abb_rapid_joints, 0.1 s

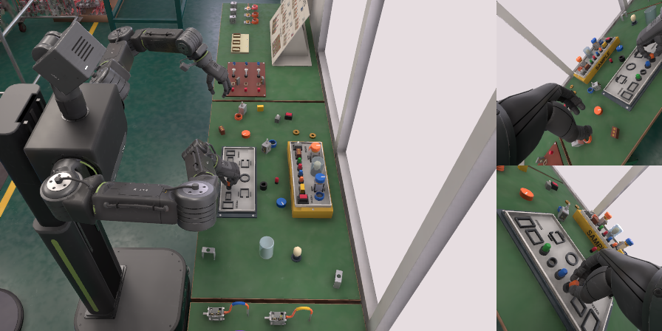R joints 93 11 -112 113 44 -69 98, 435 75 40, 0 0 -100, 94 33 0, 4, tips 13 29 104, 20 46 105, 5 45 105, -9 36 47, -18 35 42. L joints 128 102 -112 132 84 -71 17, 392 356 191, 0 0 -100, -97 26 0, 28, tips 13 -19 105, 20 -60 105, 5 -60 105, -8 -34 55, -18 -32 50. Torso joints 718. Base. Camera 498 -819 1090, 0 68 -74, 100 1 1
T_ROB_R: MoveAbsJ [93.3,10.7,-112.2,113.0,44.5,-69.3,98.0], vmax, fine, tool0;
T_ROB_R: g_MoveTo 4.1;
T_ROB_R: Set_thumb [13.1,28.6,104.0];
T_ROB_R: Set_index [20.2,45.6,105.4];
T_ROB_R: Set_middle [4.9,45.0,104.9];
T_ROB_R: Set_ring [-8.6,36.3,47.1];
T_ROB_R: Set_little [-18.3,35.4,42.4];
T_ROB_L: MoveAbsJ [127.8,101.9,-112.2,132.0,83.7,-70.6,17.4], vmax, fine, tool0;
T_ROB_L: g_MoveTo 27.9;
T_ROB_L: Set_thumb [12.6,-19.1,104.6];
T_ROB_L: Set_index [20.2,-59.7,105.3];
T_ROB_L: Set_middle [5.1,-59.6,104.9];
T_ROB_L: Set_ring [-8.0,-34.0,55.0];
T_ROB_L: Set_little [-17.8,-32.4,49.7];
Set_torso [718.3];
Set_base [0.0,0.0,0.0];

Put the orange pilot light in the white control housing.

T_ROB_R: MoveAbsJ [92.4,10.5,-112.8,112.4,43.4,-69.1,98.3], vmax, fine, tool0;
T_ROB_R: g_MoveTo 0.0;
T_ROB_R: Set_thumb [14.8,39.5,100.2];
T_ROB_R: Set_index [18.4,38.4,102.8];
T_ROB_R: Set_middle [4.6,40.1,102.0];
T_ROB_R: Set_ring [-8.7,36.5,47.1];
T_ROB_R: Set_little [-18.0,35.4,42.3];
T_ROB_L: MoveAbsJ [127.7,101.9,-112.3,131.9,83.7,-70.6,17.4], vmax, fine, tool0;
T_ROB_L: g_MoveTo 28.0;
T_ROB_L: Set_thumb [12.7,-18.8,104.9];
T_ROB_L: Set_index [20.1,-60.0,105.5];
T_ROB_L: Set_middle [5.0,-60.4,105.6];
T_ROB_L: Set_ring [-8.0,-34.0,55.1];
T_ROB_L: Set_little [-17.4,-32.4,49.1];
